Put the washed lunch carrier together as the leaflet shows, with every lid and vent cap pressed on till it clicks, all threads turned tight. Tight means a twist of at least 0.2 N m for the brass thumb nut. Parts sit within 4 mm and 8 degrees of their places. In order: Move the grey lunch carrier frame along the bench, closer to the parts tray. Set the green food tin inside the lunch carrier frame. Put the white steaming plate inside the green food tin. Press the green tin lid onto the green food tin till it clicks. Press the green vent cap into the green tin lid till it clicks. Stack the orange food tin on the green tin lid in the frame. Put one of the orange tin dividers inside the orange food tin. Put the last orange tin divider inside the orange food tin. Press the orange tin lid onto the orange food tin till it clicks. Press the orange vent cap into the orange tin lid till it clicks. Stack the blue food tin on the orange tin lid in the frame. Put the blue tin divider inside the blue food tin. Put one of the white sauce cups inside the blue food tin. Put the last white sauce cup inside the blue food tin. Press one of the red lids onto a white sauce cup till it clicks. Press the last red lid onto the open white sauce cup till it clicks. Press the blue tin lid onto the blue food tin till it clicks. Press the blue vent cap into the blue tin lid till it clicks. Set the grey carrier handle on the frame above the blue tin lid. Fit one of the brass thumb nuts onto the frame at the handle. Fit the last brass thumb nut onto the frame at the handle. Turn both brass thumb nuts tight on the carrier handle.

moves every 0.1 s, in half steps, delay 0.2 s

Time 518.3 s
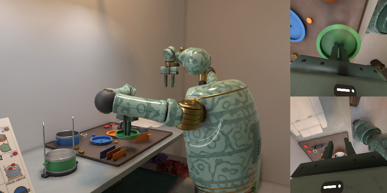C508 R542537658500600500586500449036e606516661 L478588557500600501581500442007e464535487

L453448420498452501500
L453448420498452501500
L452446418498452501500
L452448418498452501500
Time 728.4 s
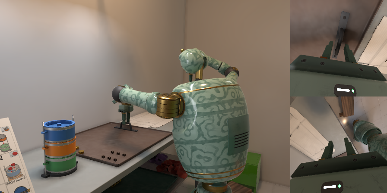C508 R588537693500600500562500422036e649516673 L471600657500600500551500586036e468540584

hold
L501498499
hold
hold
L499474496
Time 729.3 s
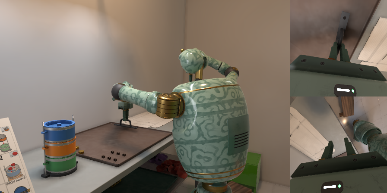C508 R588537694500600500562500422036e649516673 L471593655499600500549500587010e468537583

L475428428499460499500
L475428428499460499500
L475428428499460499500
L475428425499458499500
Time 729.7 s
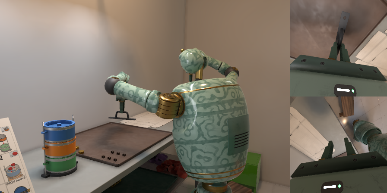C508 R588537693500600500562500422036e649516673 L465577641499600501522499598010e461528570

L476430427500458500500
L475430428500460500500
L473428427499460499500
L475428428499460499500
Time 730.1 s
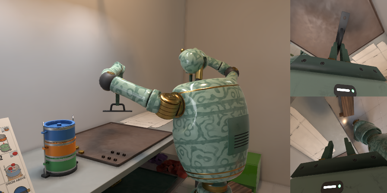C508 R588537693500600500562500422036e649516673 L460561625499600501491499600010e456521555

L475430428497460500500
L479440438497464500500
L482450451500470500500
L487466468500482500500
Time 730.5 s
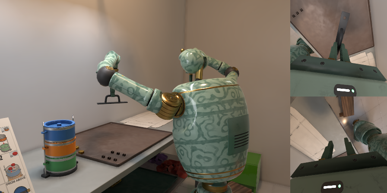C508 R588537693500600500562500422036e649516673 L454546610500600500463500593010e456514542

L494482481499490501500
hold
hold
hold
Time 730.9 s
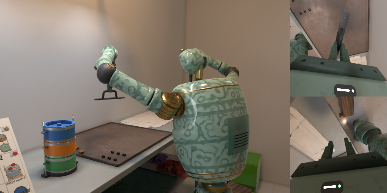C508 R588537693500600500562500422036e649516673 L452540604499600500451500587010e457511536

B500501503
B498505513
B496510527
L496498493501500499500 B495515541
B493520553
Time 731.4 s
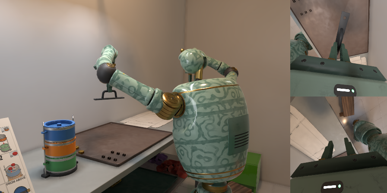C508 R586537693500600499564500423036e647516673 L451540601499600500450500586010e457511533

B492523562
B491525568
B490526571
B490526572
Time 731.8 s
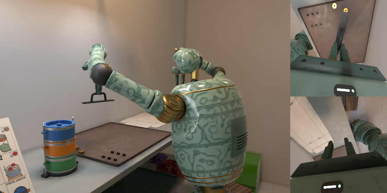C508 R559537683500600500575500434036e622516673 L439540571500600500437500577010e457511505

B490526570
B491524563
B493520554
L503498503 B494515543
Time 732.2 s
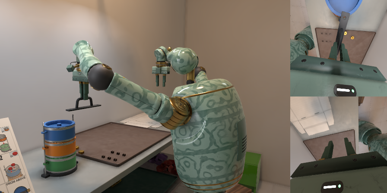C508 R524537661500600500588500452036e589515666 L432540526500600500421500562010e463511466

B496511530
B498507516
hold
hold
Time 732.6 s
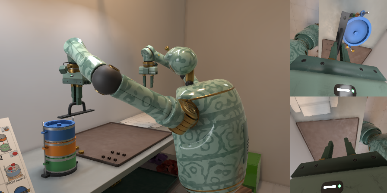C508 R506537644500600500593500464036e569515658 L433540498500600500414500551010e472511442

hold
hold
hold
hold
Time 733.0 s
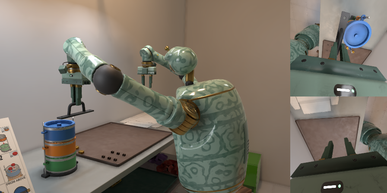C508 R505537644500600500594500465036e568516657 L433540497500600500413500550010e472511441

hold
hold
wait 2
L479498506
L456496513
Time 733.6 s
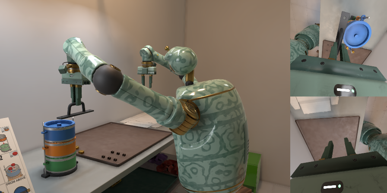C508 R505537643500600500594500465036e568516657 L433540496500600500413500550010e472511441

L433498520500500498500
L419496523
L430496519
L454496514498502502500
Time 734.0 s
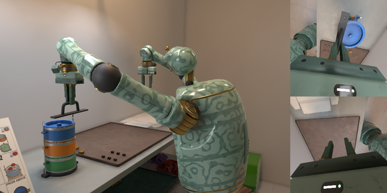C508 R505537643500600500594500465036e568516657 L424540499501600500414501550010e470509449

L479496506
L494498501
hold
hold
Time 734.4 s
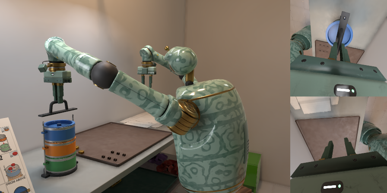C508 R505537643500600500594500465036e568516657 L413539503501600500414501551010e467508461

hold
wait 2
L502502498
L502506500
L500508500
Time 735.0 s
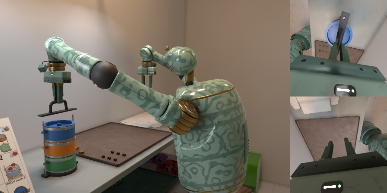C508 R505537643500600500594500465036e568516657 L413539503501600500414501551010e467508461

L500510500
L502510500
L502510500502500500500
L502510500
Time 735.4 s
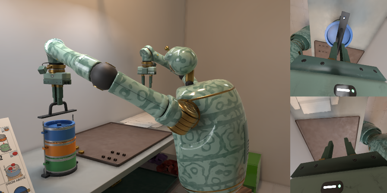C508 R505537643500600500594500465036e568516657 L413541503501600500414501551010e466510460

L502510500
L502510500
L500508500
L500508500
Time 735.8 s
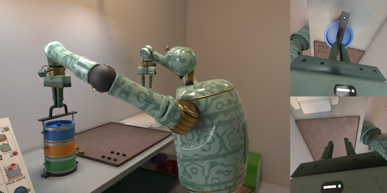C508 R505537643500600500594500465036e568516657 L413544503501600500414501551010e466511459

L502510500
L502510500500498500500
L502510500
L502510500
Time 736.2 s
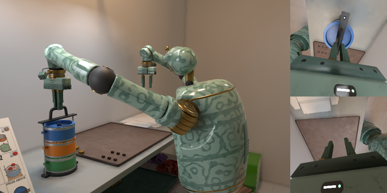C508 R505537643500600500594500465036e568516657 L413546503501600500414501551010e465513458

L502510500
L502510500
L502510498
L500510500
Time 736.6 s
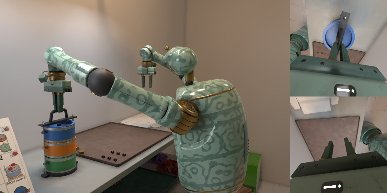C508 R505537643500600500594500465036e568516657 L413549503501600500413501550010e465514457

L500506500
hold
L500498500
hold
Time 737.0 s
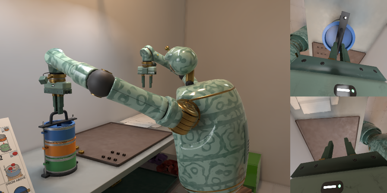C508 R505537643500600500594500465036e568516657 L413550503501600500413501550010e465515456

L502500500
hold
hold
hold
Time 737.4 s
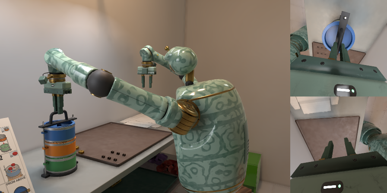C508 R505537643500600500594500465036e568516657 L413550503501600500413501550010e465515456

L502500500500500500520
hold
hold
hold
hold
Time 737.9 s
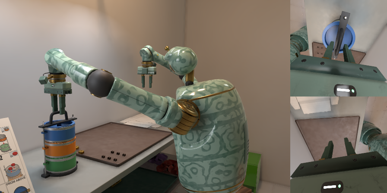C508 R505537643500600500594500465036e568516657 L413550503501600500413501550030e465515456

hold
L500480498
L500464498
L502460500
L502466500
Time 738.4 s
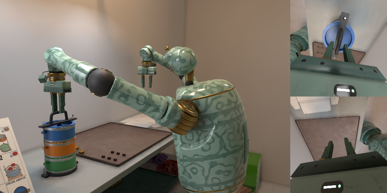C508 R505537643500600500594500465036e568516657 L413548502501600500413501550030e465514456

L502480500
hold
hold
hold
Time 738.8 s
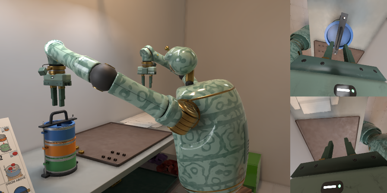C508 R505537643500600500594500465036e568516657 L413542502501600500414501550030e466510459

B499497500
B498489500
B496477500
L503496505 B494466499
B492458499
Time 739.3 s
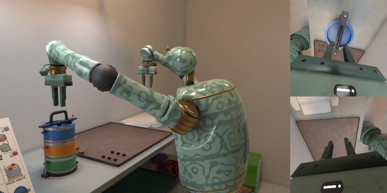C508 R506537645500600500594500465036e569516659 L414542505501600500414501550030e467510461

B491454499
B491453500
B491456500
B492462500
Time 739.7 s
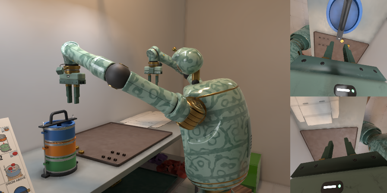C508 R517537663500600500593500464036e578516674 L425542522501600500414501550030e476510477

B494471499
B497481499
B499492500
hold
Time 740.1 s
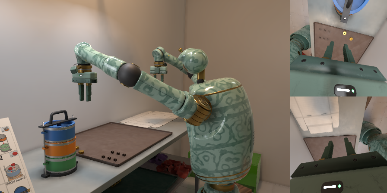C508 R526537676500600499593500464036e588516688 L433542536501600500414501551030e486510491

hold
hold
hold
hold
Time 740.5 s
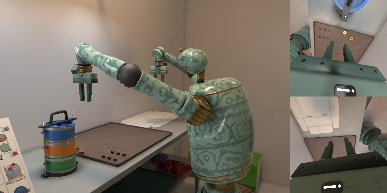C508 R526537676500600500593500464036e589516690 L433542536501600500414501550030e487510493

hold
hold
hold
L497516505500500500515
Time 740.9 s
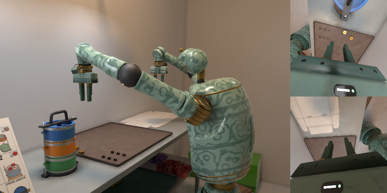C508 R526537677500600500593500464036e589516690 L433542536501600500414501551030e487510493

L492536510
L485560515
L480578521
L476588523500502502500
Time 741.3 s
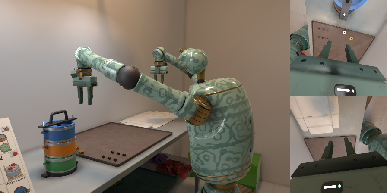C508 R526537677500600500593500464036e589516690 L432548538501600500414501550045e485512493

L476590523
L480592521
L483594518500500502500
L488594513
